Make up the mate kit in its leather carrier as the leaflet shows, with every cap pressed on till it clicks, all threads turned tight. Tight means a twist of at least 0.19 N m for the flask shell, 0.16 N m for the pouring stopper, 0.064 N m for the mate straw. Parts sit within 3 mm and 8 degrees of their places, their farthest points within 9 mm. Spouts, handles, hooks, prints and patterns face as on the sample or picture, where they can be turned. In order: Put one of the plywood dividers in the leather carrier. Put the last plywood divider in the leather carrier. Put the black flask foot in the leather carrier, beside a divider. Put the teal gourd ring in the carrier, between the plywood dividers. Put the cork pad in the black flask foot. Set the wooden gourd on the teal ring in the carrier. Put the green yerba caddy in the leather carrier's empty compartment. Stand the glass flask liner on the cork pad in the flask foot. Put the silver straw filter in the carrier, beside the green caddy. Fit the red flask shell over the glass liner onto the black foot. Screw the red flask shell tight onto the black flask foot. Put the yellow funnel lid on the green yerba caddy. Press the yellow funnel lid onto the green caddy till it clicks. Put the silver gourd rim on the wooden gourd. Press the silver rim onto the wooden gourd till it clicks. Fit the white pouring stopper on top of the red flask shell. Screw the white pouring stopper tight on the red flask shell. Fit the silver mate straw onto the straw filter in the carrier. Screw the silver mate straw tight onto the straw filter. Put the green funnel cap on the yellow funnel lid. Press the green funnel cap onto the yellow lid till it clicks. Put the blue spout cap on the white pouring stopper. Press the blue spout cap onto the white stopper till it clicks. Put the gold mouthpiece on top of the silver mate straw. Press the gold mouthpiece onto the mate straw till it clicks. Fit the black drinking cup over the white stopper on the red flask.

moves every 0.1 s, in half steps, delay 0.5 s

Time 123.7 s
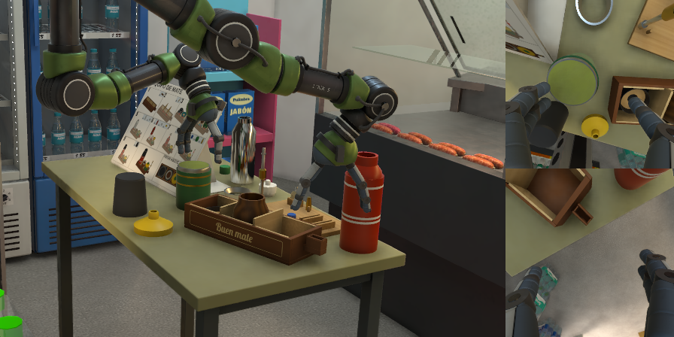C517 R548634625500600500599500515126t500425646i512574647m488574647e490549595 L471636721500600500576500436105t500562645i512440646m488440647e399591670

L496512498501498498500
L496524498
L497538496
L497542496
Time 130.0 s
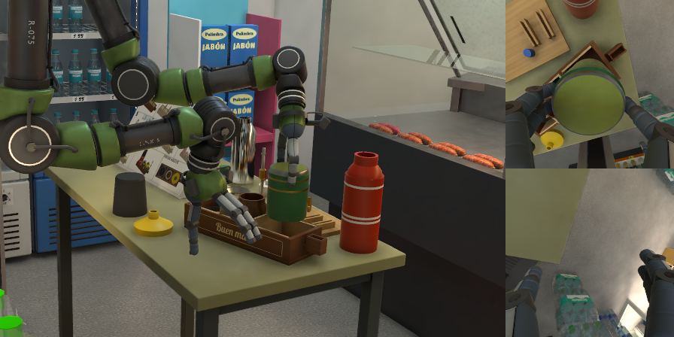C517 R494646593535591478579459454126t500425646i512574647m488574647e410591560 L526628655500600500510500401083t500549645i512450646m488450647e438584673

L496556500
L498558499
L498552499
L498544499
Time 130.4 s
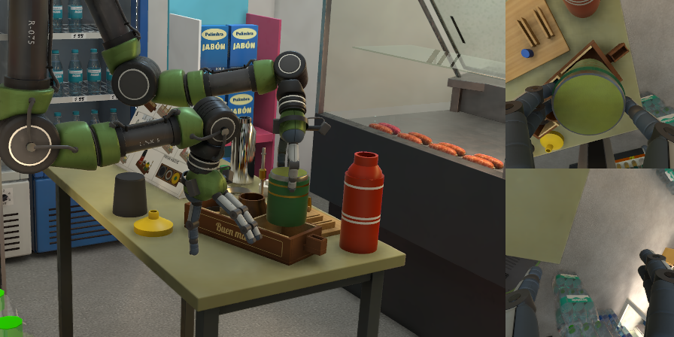C517 R494646593535591478579459454126t500425646i512574647m488574647e410591560 L526631655500600501510501401083t500549645i512450646m488450647e438584673

L498530499
L497520501
L497510501
hold
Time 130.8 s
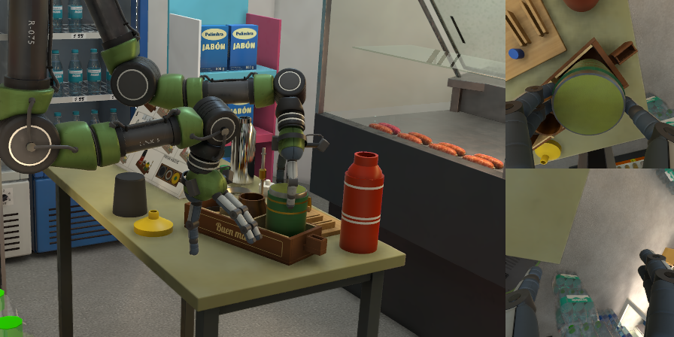C517 R494645593535591478579459454126t500425646i512574647m488574647e410591560 L526640655500600501510501401083t500549645i512450646m488450647e438584673

hold
hold
hold
L498500499t500487500i500511500m500510500
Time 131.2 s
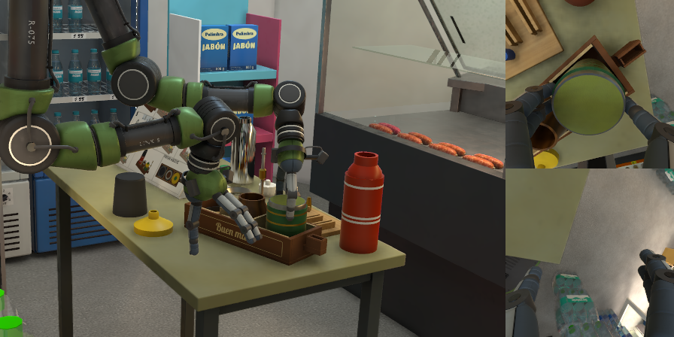C517 R494646593535591478579459454126t500425646i512574647m488574647e410591560 L526647655500600501510501401083t500549645i512450646m488450647e438584673

R497498501 Lt500500501i500500501m500500501
Lt500501500i500498500m500498500
L497500501t500502500i500497500m500497500
Lt500503500i500497500m500497500
Lt500508500i500493500m500493500
Lt500509500i500494500
Lt500506500
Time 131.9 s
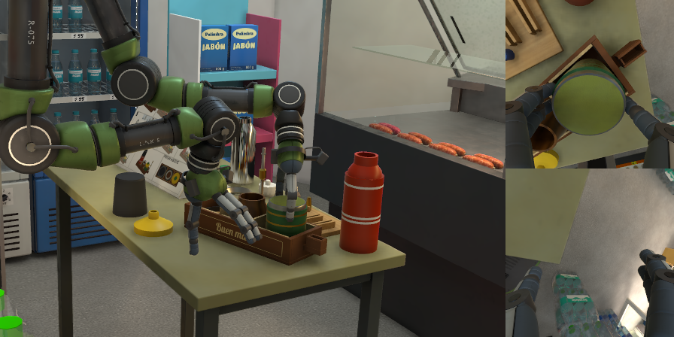C517 R494645593535591478579459454126t500425646i512574647m488574647e410591560 L526647655500600501510501401086t500551645i512448647m488449647e438584673

Lt500502500i500499500
hold
L498492499
L498478499
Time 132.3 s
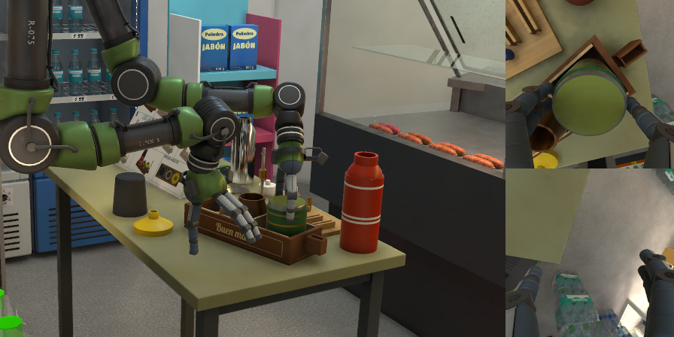C517 R494645593535591478579459454126t500425646i512574647m488574647e410591560 L526648655500600501510501401097t500557645i512443647m488443647e438584673

L498464499
L498452499
L497452501
L497460501
L497474501
L498486499
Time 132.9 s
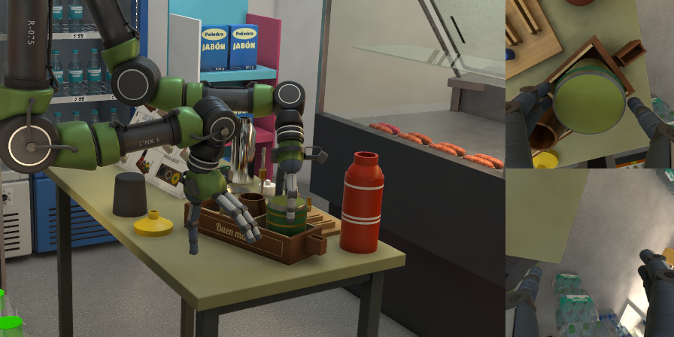C517 R494645593535591478579459454126t500425646i512574647m488574647e410591560 L526647655500600501510501401103t500561645i512441647m488441647e438584673

hold
hold
hold
L496486503505504498500t500495500i500504500m500504500
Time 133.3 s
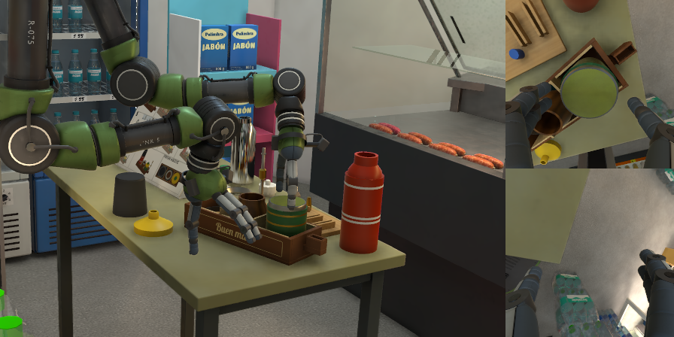C517 R493645593535591478579459454126t500425646i512574647m488574647e410591560 L526639655500600501510501401103t500561645i512441647m488441647e438584673

L495476506513508497500t500494500i500505500
L488464514522514495500t500494500i500505500m500504500
L480460526530520495500t500494500i500505500m500505500
L471462541533524492500i500505500
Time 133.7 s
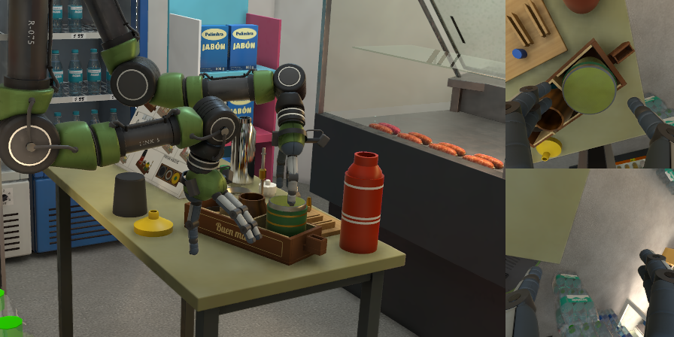C517 R494645593535591478579459454126t500425646i512574647m488574647e410591560 L526637655500600501510501401103t500561645i512441647m488441647e438584673

L464470554533528492500i500502500m500501500
L463482566533532492500t500490500i500507500m500507500
L462490573531536491500t500499500i500501500m500502500
L464500578529538490500t500502500
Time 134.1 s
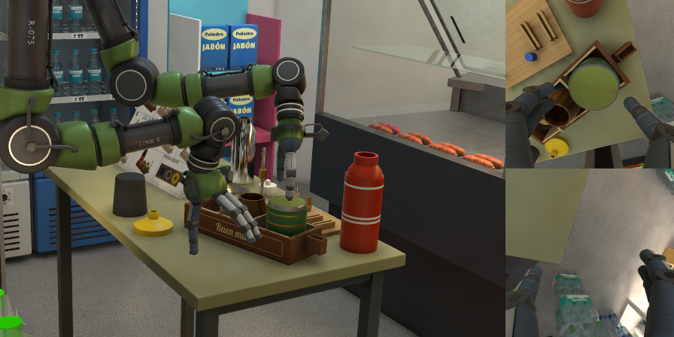C517 R494645593535591478579459454126t500425646i512574647m488574647e410591560 L525634656502600509505509401092t500555645i512446647m488445647e437584672

L464506581527538491500
L468510582524540492500
L472512582522542491500
L476514580518544491500
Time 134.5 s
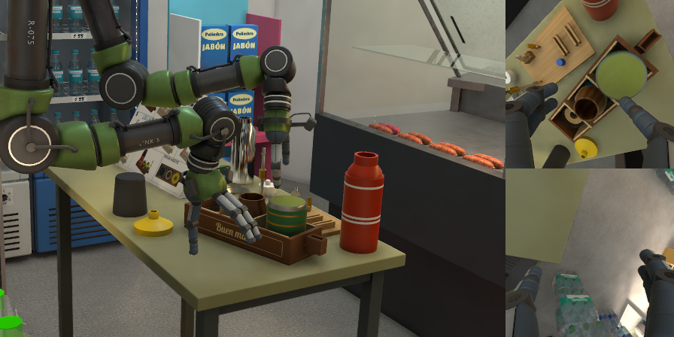C517 R493645593535591478579459454126t500425646i512574647m488574647e410591560 L520629666510596527489528405079t500547645i512451647m488451647e432586672

L480518577517544493500
L482518576514546494500
L488518574513546495500
L490516573511546496500
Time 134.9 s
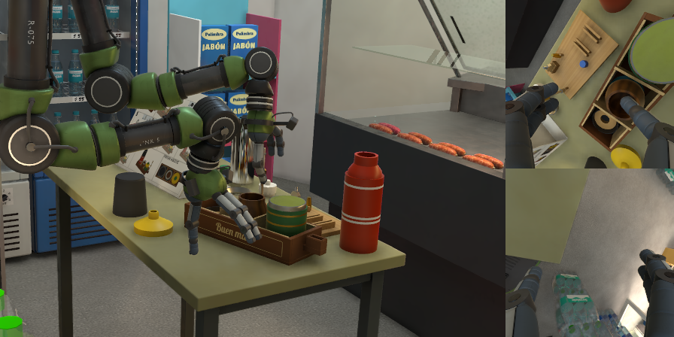C517 R493645593535591478579459454126t500425646i512574647m488574647e410591560 L515630680523590537470543415084t500551645i512450647m488450647e424588673

L493514572510546498500
L494512571508548497500
L496512567507548499500
L498510566507548499500
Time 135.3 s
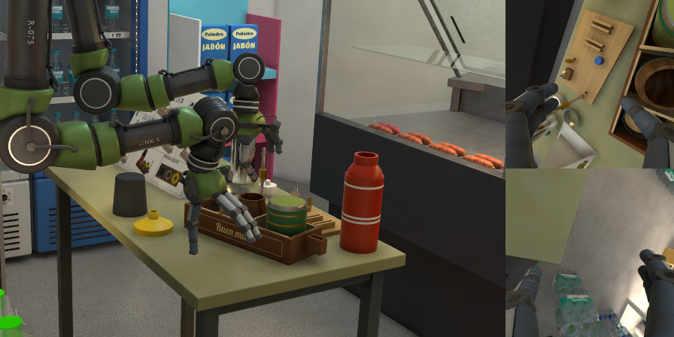C517 R493645593535591478579459454126t500425646i512574647m488574647e410591560 L512632692535586537453551428084t500551645i512450647m488450647e416590675

L501506565508548502500
L504502564507548504500
L504500564507548504500
L504498564506546505500
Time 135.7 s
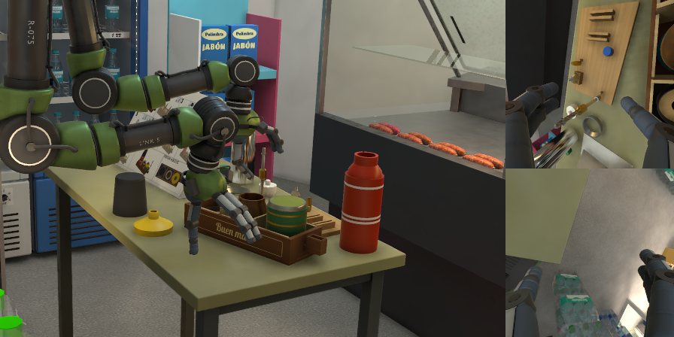C517 R494645593535591478579459454126t500425646i512574647m488574647e410591560 L512635706548583529435556449084t500551645i512450647m488450647e414590676

L504494564506546505500
L506488565507546508500
L506484565507546508500
L505480567508546511500
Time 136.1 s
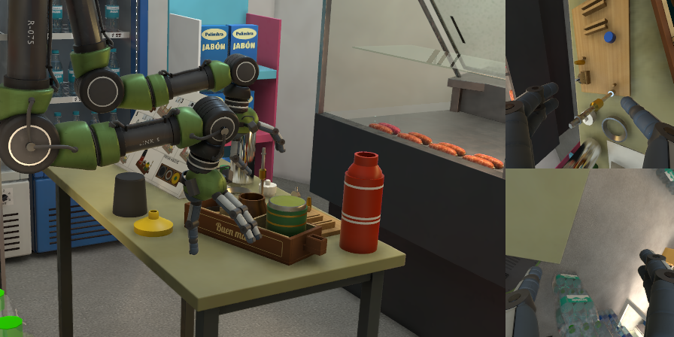C517 R493645593535591478579459454126t500425646i512574647m488574647e410591560 L512637717554582517423557471084t500551645i512450647m488450647e416590679

L502476568508546511500
L500468572510546512500
L498462575511546514500
L494454580513544515500
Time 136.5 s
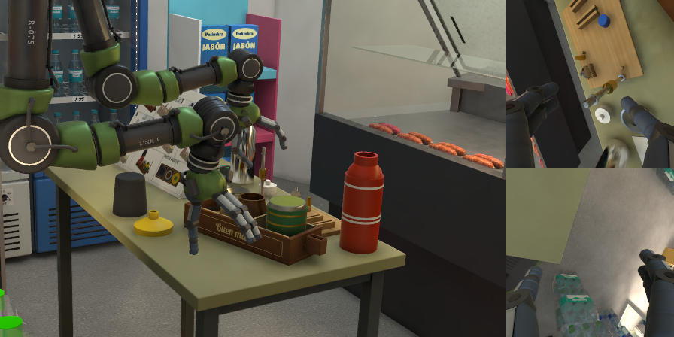C517 R493645593535591478579459454126t500425646i512574647m488574647e410591560 L513636728554584505416554496084t500551645i512450647m488450647e422588684

L492448583512542517500
L484440590513540520500
L479432597515538523500
L467428602516534526500
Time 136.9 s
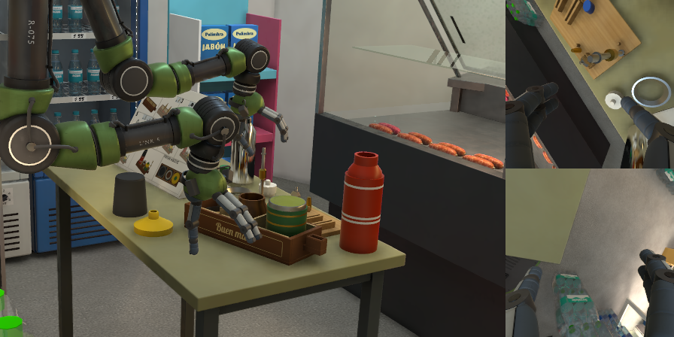C517 R494645593535591478579459454126t500425646i512574647m488574647e410591560 L514632740549587495415548522084t500551645i512450647m488450647e429585691

L459428605517528529500
L447440607515520532500
L442460603514512534500
L447498585512502535500
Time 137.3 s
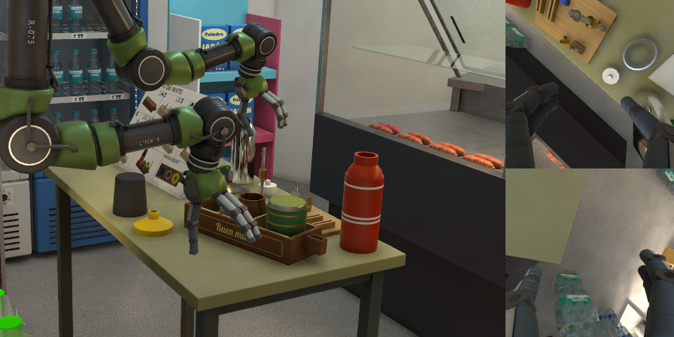C517 R493645593535591478579459454126t500425646i512574647m488574647e410591560 L512623755537592490419538545084t500551645i512450647m488450647e437580699

L458532562511496532500
L474548534508494524500
L486544515505494516500
L495526502
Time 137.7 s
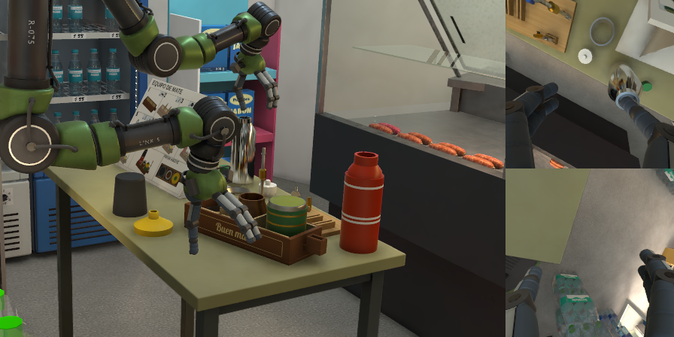C517 R493645593535591478579459454126t500425646i512574647m488574647e410591560 L505612774519598494423519561084t500551645i512450647m488450647e443573709

hold
hold
hold
hold
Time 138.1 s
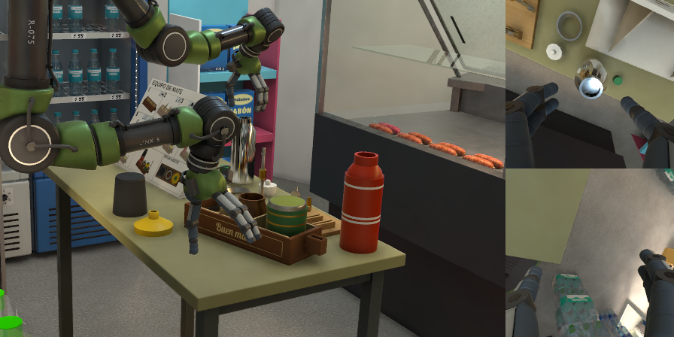C517 R493645594535591478579459454126t500425646i512574647m488574647e410591560 L498617784502600499420502560084t500551645i512450647m488450647e447568715

hold
hold
hold
hold
L498510495
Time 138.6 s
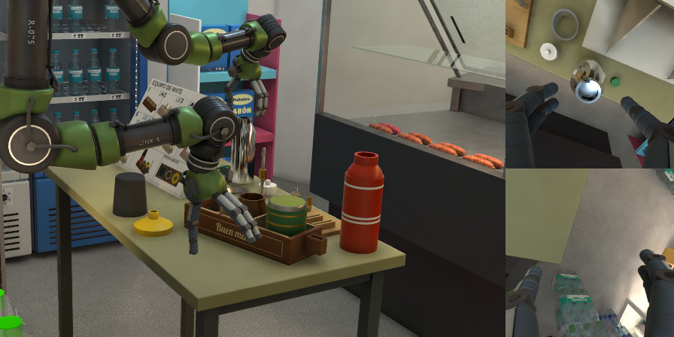C517 R493645593535591478579459454126t500425646i512574647m488574647e410591560 L498620785500600500420500559084t500551645i512450647m488450647e448567716

L497526492
L497542492
L498550495
L499552497
L499552497
L499546497
L497536496
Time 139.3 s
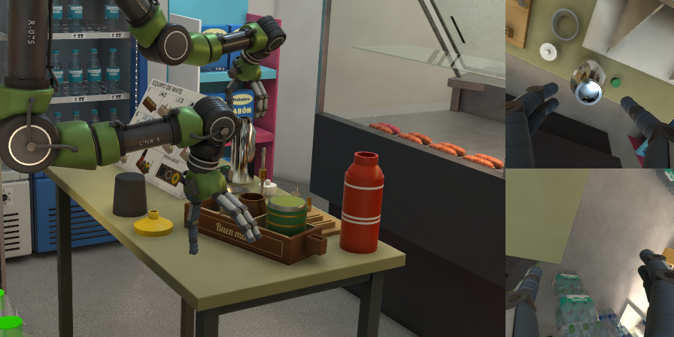C517 R493645593535591478579459454126t500425646i512574647m488574647e410591560 L497622784500600500420500559084t500551645i512450647m488450647e448567715

L497522496
hold
hold
hold
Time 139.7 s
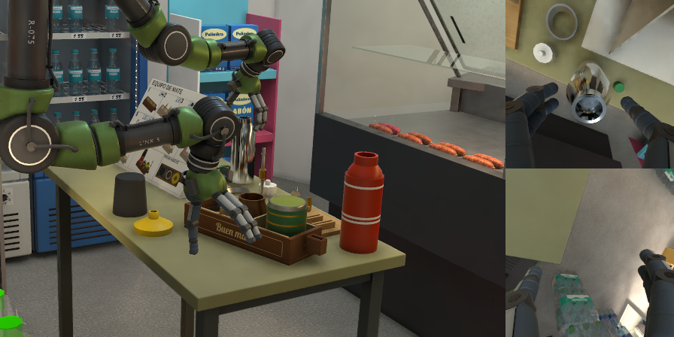C517 R493645593535591478579459454126t500425646i512574647m488574647e410591560 L498631784500600500420500559084t500551645i512450647m488450647e448567715

hold
L500498500t500495500i500505500m500505500
hold
L500498500t500495500i500505500m500505500
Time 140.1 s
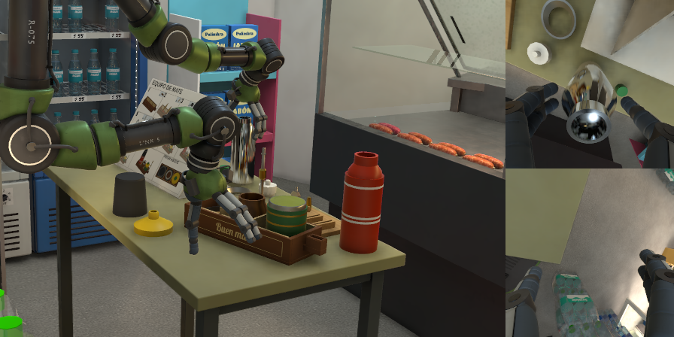C517 R493645593535591478579459454126t500425646i512574647m488574647e410591560 L497636784500600500420500559084t500551645i512450647m488450647e448567716

L498498499t500495500i500505500m500505500
Lt500495500i500505500m500505500
Lt500495500i500505500m500505500
Lt500495500i500505500m500505500
Lt500500501i500505500m500505500
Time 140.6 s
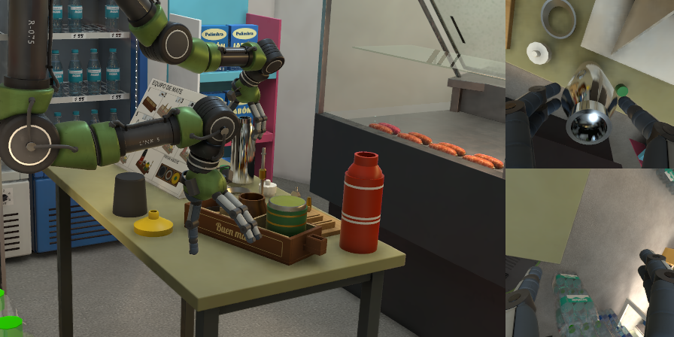C517 R493645593535591478579459454126t500425646i512574647m488574647e410591560 L498636784500600500420500559076t500547645i512454647m488454647e449566716

Lt500496500i500502500m500502500
Lt500489498i500507499m500507499
Lt500482497i500511499m500511499
L499494497t500482497i500513498m500513498
L499480497t500482497i500515498m500515498
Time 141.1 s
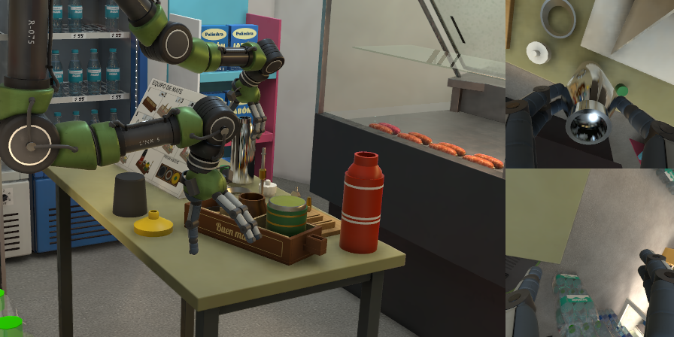C517 R493645593535591478579459454126t500425646i512574647m488574647e410591560 L498636784500600500420500559065t500542646i512460647m488460647e449566716

L501462494500504500500
L513446478501516498500
L527440455501530498500
L538442427501540498500
L541444409502544501500
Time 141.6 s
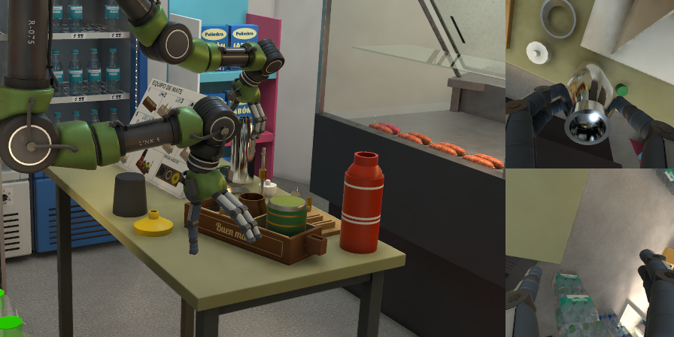C517 R493645593535591478579459454126t500425646i512574647m488574647e410591560 L498636784500600500420500559063t500540645i512460647m488460647e449566716

L533450398500546500500
L519454394500548500500
L502458392500548500500
L488462389500548500500
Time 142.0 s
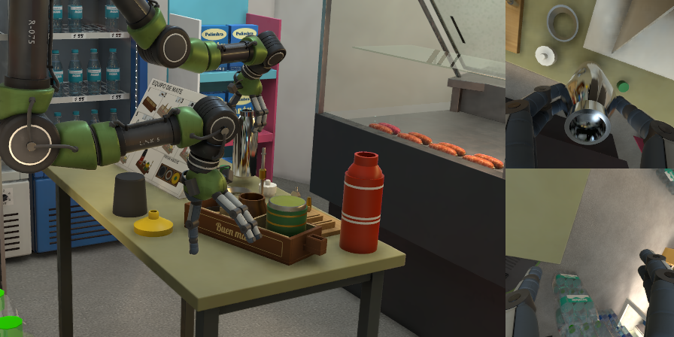C517 R494645594535591478579459454126t500425646i512574647m488574647e410591560 L499631782500600500422500563062t500540645i512460647m488460647e447569713

L476464387500548500500
L465466386499548502500
L455466384499546502500
L448468380499546502500
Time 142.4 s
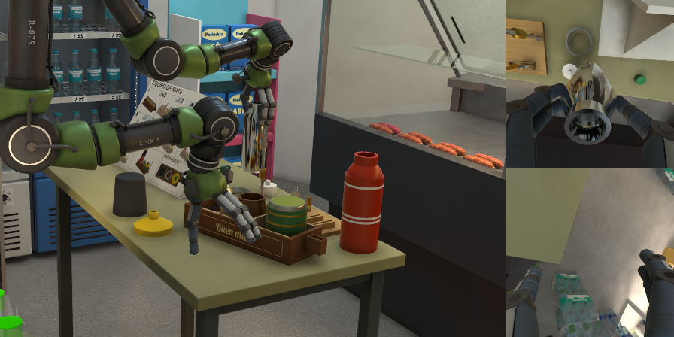C517 R494645593535591478579459454126t500425646i512574647m488574647e410591560 L506621765501600500444500583062t500540645i512460647m488460647e444576702

L445470377500546500500
L445474377498546499500
L447478373498544499500
L451482373499542502500
